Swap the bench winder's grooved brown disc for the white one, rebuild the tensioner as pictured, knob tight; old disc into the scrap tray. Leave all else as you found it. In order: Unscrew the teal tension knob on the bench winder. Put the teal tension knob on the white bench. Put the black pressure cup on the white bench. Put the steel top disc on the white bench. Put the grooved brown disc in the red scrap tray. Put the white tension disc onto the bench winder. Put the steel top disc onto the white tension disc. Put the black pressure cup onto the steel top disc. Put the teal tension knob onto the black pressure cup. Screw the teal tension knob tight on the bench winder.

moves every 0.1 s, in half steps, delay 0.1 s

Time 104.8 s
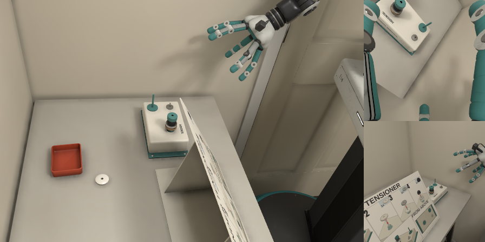C541 R548626473428568485486507599158t500410647i585472647m553573647r447573647l415472647e646503449

hold
R489486492507490505500
R468468478516476510500
R456458464524462515500
R458456452533448515500
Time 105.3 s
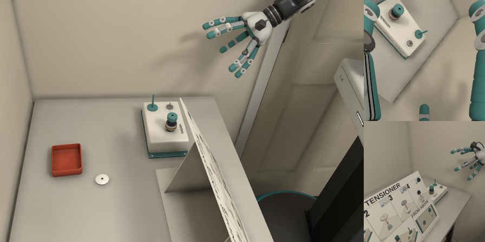C541 R545623470427566483478500598158t500410647i585472647m553573647r447573647l415472647e646502448

R468460446539440515500
R480470448540440512500
R493480453538440511500
R502486457540440508500
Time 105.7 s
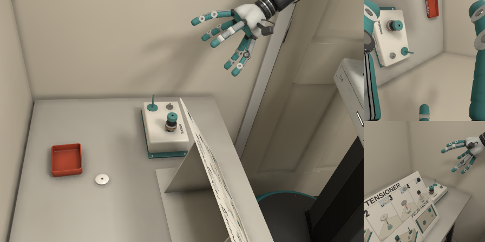C541 R537614457431566469437468571158t500410647i585472647m553573647r447573647l415472647e647502446

R507492465539440506500
R514498470539438504500
R517502479541438504500
R520504485541440504500
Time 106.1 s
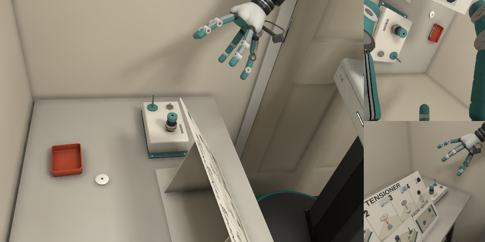C541 R539613449445574461417449522158t500410647i586472647m553573647r447573647l415472647e647502445

R523504493539440502500
R524506498538440500500
R523506507540440500500
R524504515540440500500
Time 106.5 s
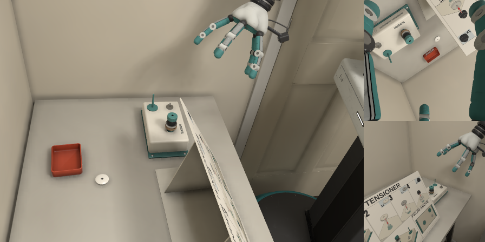C541 R545615448461585464420449466158t500410647i586472647m553573647r447573647l415472647e647502445

R521502521540440500500
R520500527542440498500
R517496532542440496500
R513492536540440494500
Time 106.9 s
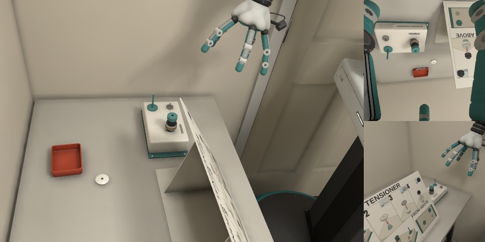C541 R549616453476595478448468421158t500410647i586472647m553573647r447573647l415472647e647502444

R510488537538440494500
R503482536538438494500
R495474523531436493500
R488466502523434493500
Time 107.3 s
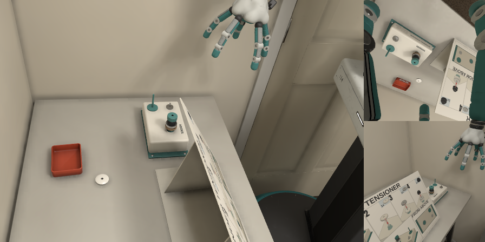C541 R551613461486599497491496400158t500410647i586472647m553573647r447573647l415472647e647502444

R485462482513430492500
R485464470506430489500
R490474471502438488500
R492488475500450486500
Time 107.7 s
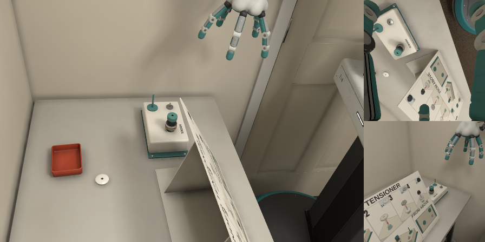C541 R548606458492600501537504407158t500410647i586472647m553573647r447573647l414472647e645502443

R498496484498470488500
R501498494
R502500500498498500500
hold
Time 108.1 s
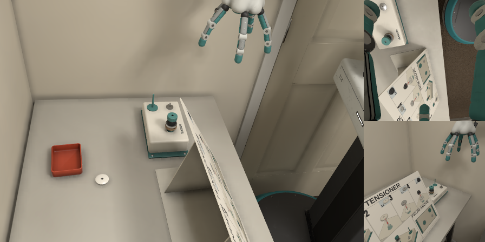C541 R547604454500600500559500420158t500410647i586472647m553573647r447573647l414472647e641503443

hold
B504502500
B512506500
B524510500
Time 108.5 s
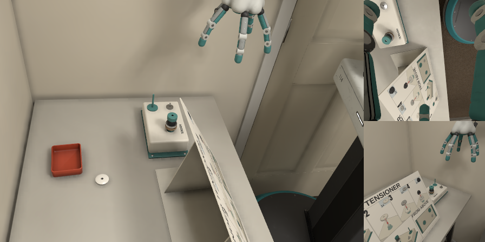C541 R546604453500600500560500420158t500410647i586472647m553573647r447573647l414472647e640503443

B535515500
R494502501 B542518500
B544520499
B543519499
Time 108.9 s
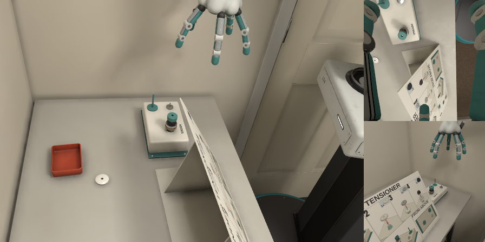C541 R529605448500600500560500420158t500410647i586472647m553573647r447573647l414472647e625503438

B539517500
B531514500
B521510500
B509504500
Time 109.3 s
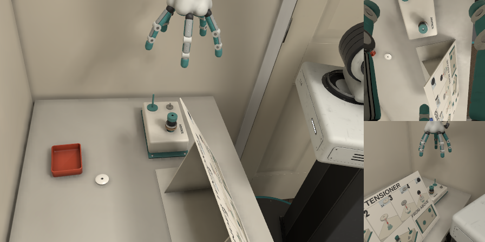C541 R512605443500600500559500420158t500410647i586472647m553573647r447573647l414472647e608503432

hold
hold
hold
hold
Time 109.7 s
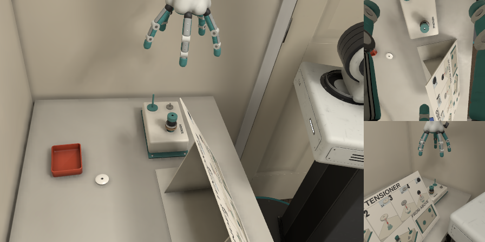C541 R512604443500600500559500420158t500410647i586472647m553573647r447573647l414472647e606503431

hold
hold
hold
hold
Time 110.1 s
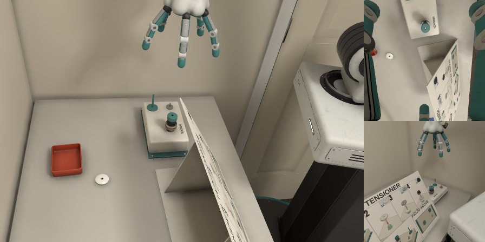C541 R512605442500600500559500420158t500410647i586472647m553573647r447573647l414472647e605503432

R502508502e500508500
R502524502e500524500
R502538502e498538500
R502546502e498542500
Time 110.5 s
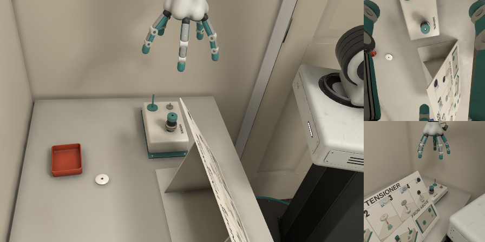C541 R512607442500600500559500420158t500410647i586472647m553573647r447573647l414472647e605505432

R502548502e496542501
R502542502e498540500
R502530502e504538499
Re506528499
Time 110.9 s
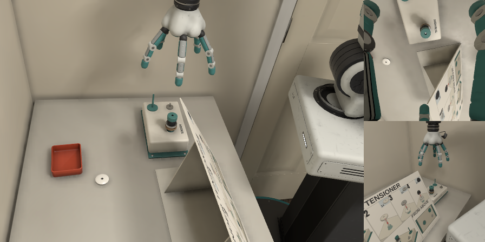C541 R512618442500600500559500420158t500410647i586472647m553573647r447573647l414472647e605515432

hold
hold
R502500502
hold
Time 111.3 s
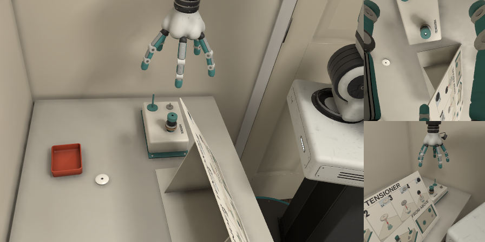C541 R512619442500600500559500420158t500410647i586472647m553573647r447573647l414472647e606518431

R502500502500502500500t500501500i499500500m499499500r501499500l501500500
R502510502500518500500t500505500i495502500m497496500r503496500l505502500
R502520500500538500500t500508500i492503500m495494500r505494500l508503500
R502530500500554500500t500510500i491503500m494492500r506492500l509503500
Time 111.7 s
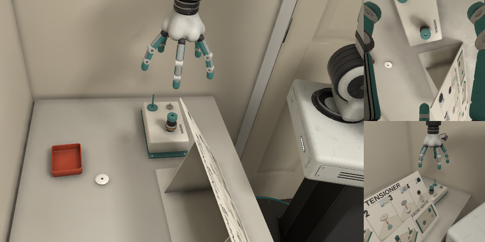C541 R512621442500600500551500414157t500413647i582473647m551570647r449570647l418473647e605518432

R504536501500566500500t500510500i491503500m494492500r506492500l509503500
R502538502500572500500t500508500i490503500m494491500r506491500l510503500
R502538502500574500500t500506500i490503500m494491500r506491500l510503500
R504538499500574500500t500505500i490503500m494491500r506491500l510503500
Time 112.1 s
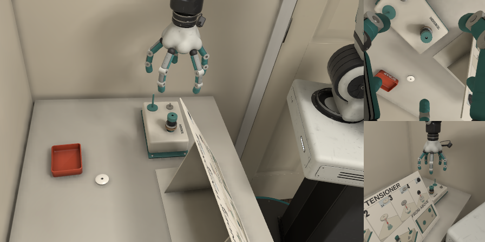C541 R512629442500600500502500400132t500426647i570477647m543560647r457560647l430477647e602519432

R504538499500572500500t500506500i490503500m494491500r506491500l510503500
R502538500500572500500t500507500i490503500m494491500r506491500l510503500
R502538502500574500500t500508500i489503500m493491500r507491500l511503500
R502540502500574500500t500508500i489504500m493491500r507491500l511504500
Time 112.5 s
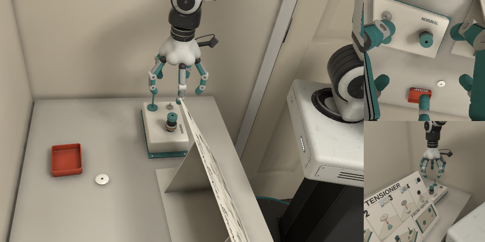C541 R512638442500600500449500414109t500433647i558481647m536549647r464549647l442481647e597520432

R502538502500574500500t500508500i489504500m493491500r507491500l511504500
R504538499500574500500t500508500i489504500m493491500r507491500l511504500
R504538499500572502500t500508500i489504500m493490500r507490500l511504500
R502538500500572502500t500509500i489504500m493490500r507490500l511504500
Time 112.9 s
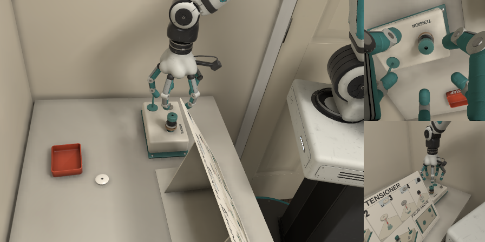C541 R512647442500600500410500456085t500443647i545485647m528538647r472538647l455485647e592522433

R502536502500570500500t500510500i489504500m493490500r507490500l511504500
R502534502500560500500t500511500i494502500m496495500r504495500l506502500
R502530502500548500500t500511499i494502499m496495499r504495499l506502499
R504528499500540500500t500511499i495501499l504501499
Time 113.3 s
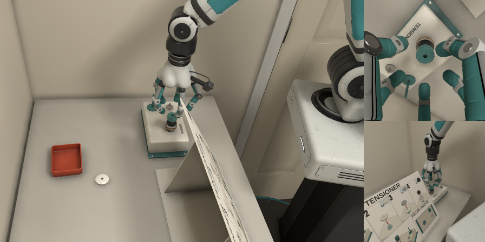C541 R512656442500600500400500503061t500456647i535489647m521529647r479529647l465489647e587524433

R502528502500536500500t500506499i498500499m499498499r501498499l502500499
R502526502500532500500t500507498i488503496m493490496r507490496l512504496
R502524502500528502500t500500501i500500501m500499500r500500501l500500501
R504514501500518502500t500502501i501500501m501501501r499501501l500500501
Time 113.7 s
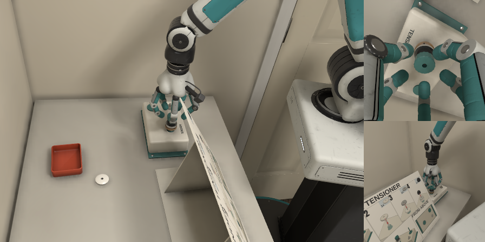C541 R512662442500600500405500530044t500465645i527491645m516523645r483523645l473491645e583526434

Rt500502501
Rt500509497i488504495m493491496r507490495l512504495
Rt500502500i501500500m500501500r500501500l499500500
Rl497499501
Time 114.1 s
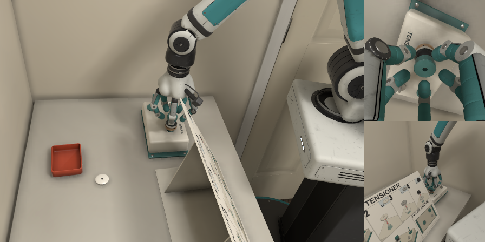C541 R512663442500600500406500535039t500470645i525492645m515521645r485521645l475492644e582526434

hold
Ri503499501m502503501r498503501
R502498502
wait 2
R504500499t500503500i498501500m499498500r501498500l503501500
R503500495t500505500i496501500m498496500r502496500l505501500
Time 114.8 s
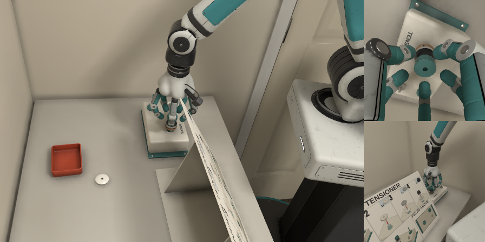C541 R512663442500600500406500535048t500468647i530490646m518526646r482526646l470490647e582526434

R504500497500498500500t500505500i496501500
Rt500505500i496501500m498497500r503496500l505501500
Rt500505500i496501500m497497500r503496500l505502500
Rt500505500i496501500m497497500l505502500
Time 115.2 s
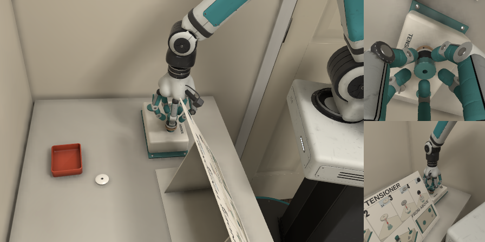C541 R513664441500600500406500534038t500474647i526491646m516522646r484522646l474491647e582526434

R502498500500496500500t500505500i496501500m497497500r503496500l505502500
R502498500500486500500t500505500i496501500m497496500r503496500l505502500
R500498502500452500500t500505500i496502500m498496500r503496500l505502500
R500498502498418500500t500500499i495502500m498496500r503496500l501500500
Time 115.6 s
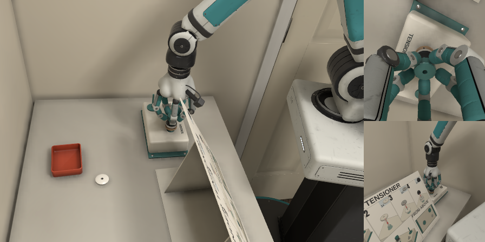C541 R513664441500600500404500529028t500479647i522493647m513519646r487518647l480493647e582526434

R500498502498402500500t500502499i498500499m499499499r501499499l503501498
R502500502500398500500t500507497i492502496m495493496r505494496l510504495
R502500502500398500500t500513494i486504492m492488492r509489492l516506491
R502498502500400500500t500514493i482505490m489485490r511486490l519507489
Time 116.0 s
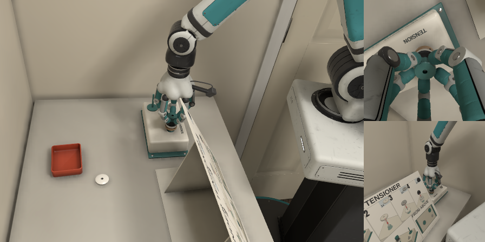C541 R513664441500600500408500461025t500480647i521493647m512518647r488516647l481493647e582526434

R502498500500400502500
R502498500500398502500
R502496500500398500500
R502496502500400500500
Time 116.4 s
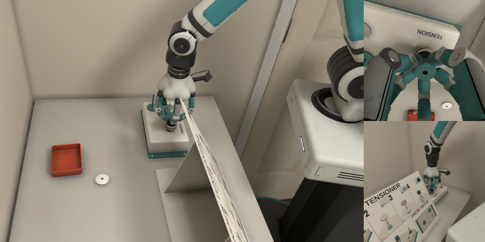C541 R512664441500600500461500408023t500482646i520494646m512517646r488515646l482494647e582526434

R502498502498400500500
R504498501498398500500
R504496501500398500500
R504498501500400500500
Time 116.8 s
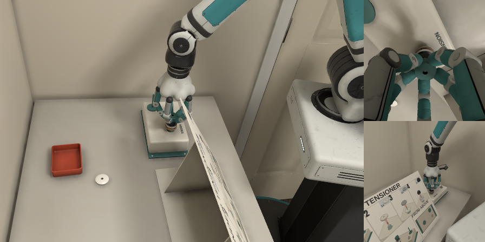C541 R512664441500600500537500407023t500482646i520494646m512517646r488515646l482494647e582526434

R504498501500400500500i483503490r512487490
R504496501500406500500
R504498501500442500500
R505498503500480500500
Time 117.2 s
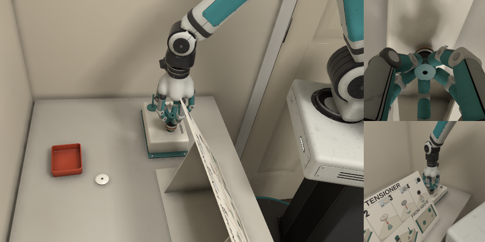C541 R512664441500600500590500457023t500482646i520494646m512517646r488515646l482494647e582526434

hold
hold
R502498502500500500500
hold
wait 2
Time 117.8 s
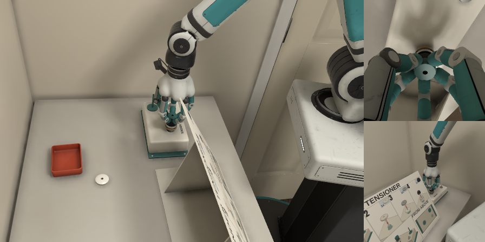C541 R512664441500600500594500466023t500482646i520494646m512517646r488516646l482494647e582526434

R502498502500500500500
Ri483502491r511487491l518505490
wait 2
Rm490487491
R503498504500502500500t500506497i492501496m495493496r505494496l509502496
Rt500499500i500501500m500499500r500500501l500500501
R505498503500502500500i501500500m500501500r500501500l499500500
Rm500501500
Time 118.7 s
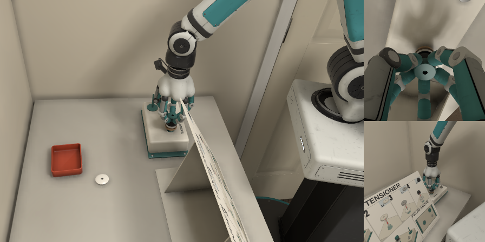C541 R512663441500600500594500465024t500481647i520494646m512517646r488516646l481494647e582526434

Rt500500499i501500500m500501500r500501499l500500499
R502498502500508500500t500499499i501499499m501501499r499501499l499500499
R502498502500544500500t500494500i505498500m503504500r497504500l495498499
R502498502500582500500t500492500m504504500r497505500l494498499
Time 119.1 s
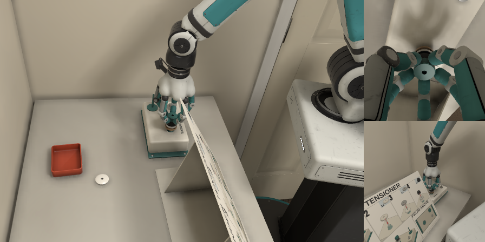C541 R512663441500600500593500462028t500479646i521493646m513518646r487518646l479493647e582526434

R502498502500600500500t500495501m503503501
R502498502500602500500t500498500i501500500m501501500r499502500l498499500
R502498502500602500500
R500498502500602500500
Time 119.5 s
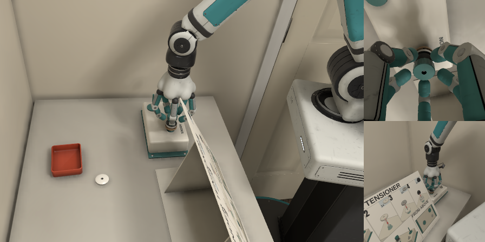C541 R513663441500600500547500412039t500472647i526492646m516522647r484522646l474492646e582526434

R500498502500602500500
R502500502500602500500
R502500500500602500500
R502498500500602500500
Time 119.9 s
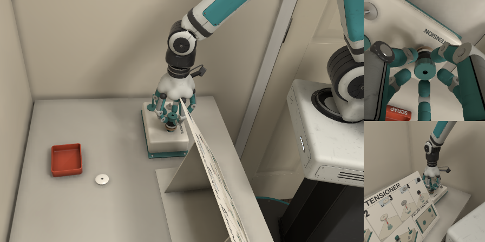C541 R513663441500600500471500404038t500473647i526492646m516522646r484522646l474491646e582526434

R502498502500600500500
R502498502500600500500
R502498502500602500500
R502498502500602500500
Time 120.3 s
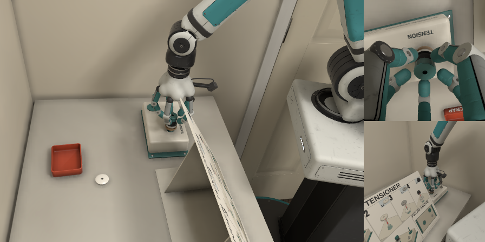C541 R513663441500600500412500452038t500473647i526492646m516522646r484522646l474491646e582526434

R502498502500602500500
R502498502500594500500
R500498502500558500500
R500498502500520500500
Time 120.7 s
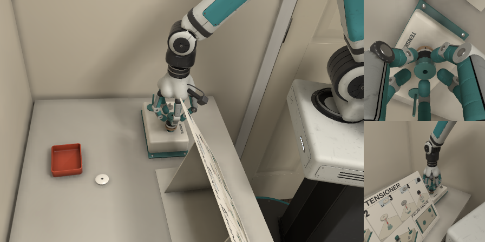C541 R513663441500600500403500526038t500473647i526492646m516522646r484522646l474491646e582526434

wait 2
Rt500502500m499499500r501499500l501500500
Rt500505500i496501500m498497500r502497500l504501500
hold
R502498500500498502500t500505500m497496500r502497500l504502500
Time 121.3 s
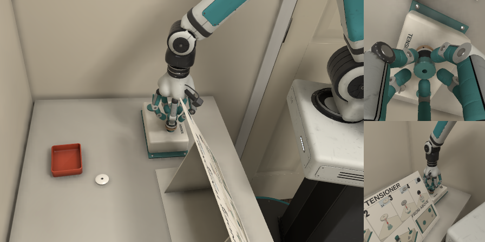C541 R512663441500600500406500534036t500475647i525492646m515521646r485521646l475491646e582526434

R502498500500496502500t500505500i496501500m497496500r503497500l504502500
R502498502500486500500t500505500i496501500r503497500l504502500
R502500502500452500500t500500499i496501500m497496500r503497500l504501500
R502500502498418500500t500499499i501500500m501500500r502496500l505501500
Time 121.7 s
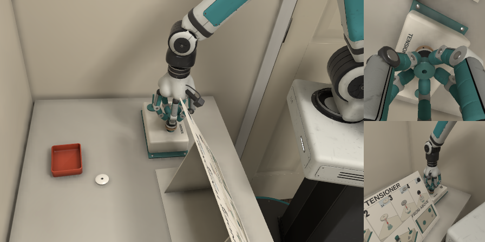C541 R513663441500600500404500529026t500480647i521493647m512517647r487518646l479493647e582526434

R502500502498402500500t500505498i496501498m498497498r502497498l504501498
R502500502500398500500t500510496i489503494m494491494r506492494l510503494
R502500502500398500500t500514494i482505491m490485491r510488491l515506491
R502498502500398500500t500514493i481505490m489484490r510486491l516506490
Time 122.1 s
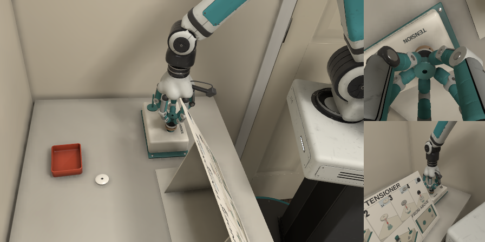C541 R512663441500600500408500461024t500480646i521494646m512517646r488516646l481494646e582526434

R502498502500400500500l516505491
R502498502500400502500r511487491l516504491
R502498502500398502500i482504491
R502498502500398500500
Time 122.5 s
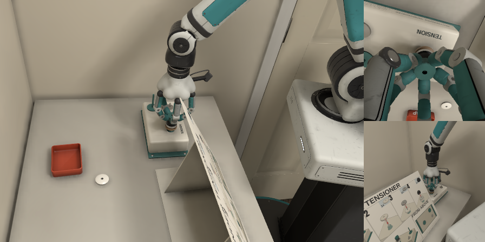C541 R513663441500600500461500408023t500481646i520495646m511516646r488516646l481495646e582526434

R502498502500398500500
R502498502498398500500
R502498502498400500500
R502498502500400500500
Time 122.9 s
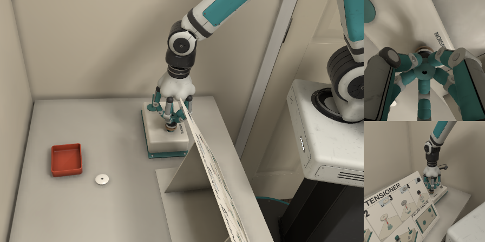C541 R512663441500600500537500407023t500481646i520495646m511516646r488516646l481495646e582526434

R502498502500398502500
R502498502500406502500i482503490r512487491
R502498502500442500500
hold
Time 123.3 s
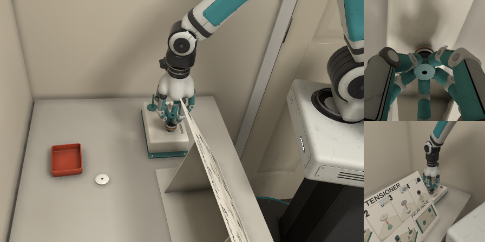C541 R512663441500600500591500458023t500481646i519495646m511516646r488516646l481495646e582526434

Rt500511495i485502492m492487492r511490493l514503493
R503498504498500500500t500509496i487501494m494489494r509492494l511502494
hold
Ri487502493m493488493r510491493l513503493
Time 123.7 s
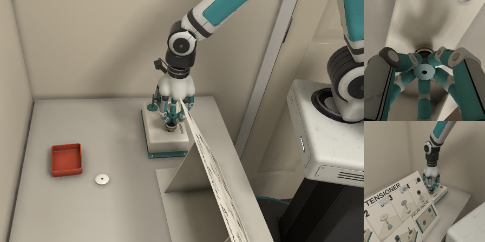C541 R512663441500600500594500466023t500481647i519494646m511516646r488516646l481494646e582526434

Rt500508497i489502495m494490495r508492495l510502495
Rt500503498i496501498m498497498r503497498l504501498
Rt500499500i501500500m500501500r500501500l499500500
R502498502500502500500r500501500
Rt500499500m501500500r500501500l499500500
Rt500499500i501499500m501500500r500501500
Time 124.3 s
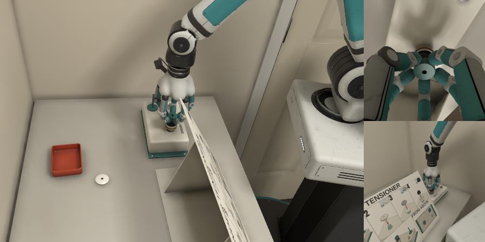C541 R512663441500600500594500465027t500479647i521494647m512518647r487518647l479494647e582526434

R502500502500508500500t500497500i503499500m502502500r499502500l498499500
R502500502500544500500t500494500i506498500m503504500r497505500l495497500
R502498502500582500500i504498500l494497500
R502498502500600500500i502499500r498502500l497498500
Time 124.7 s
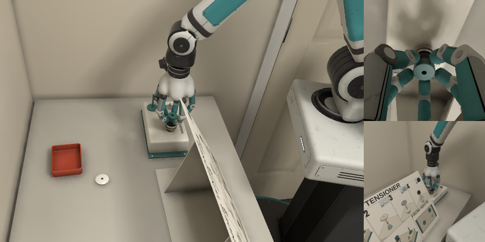C541 R513663441500600500583500444034t500475647i525493646m514520647r485520647l476493646e582526434

R502498502500602500500
R502498502500602500500
R502498502500602500500
R502498502500602500500
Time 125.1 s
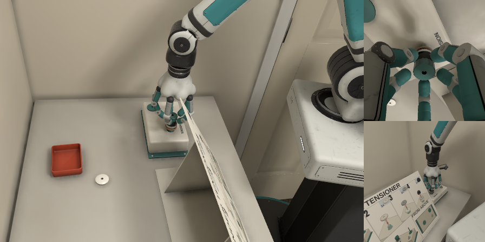C541 R513663441500600500520500402038t500473647i526492647m515522647r484522647l474491647e582526434

R500498502500602500500
R500498500500602500500
R502500500500602498500
R502500502500602498500
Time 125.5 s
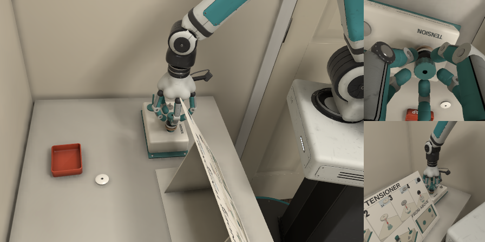C541 R512663441500600500445500417038t500473647i526492647m515522647r484522647l474491647e582526434

R502498502500602500500
R502498502500602500500
R502498502500602500500
R502498502500602500500
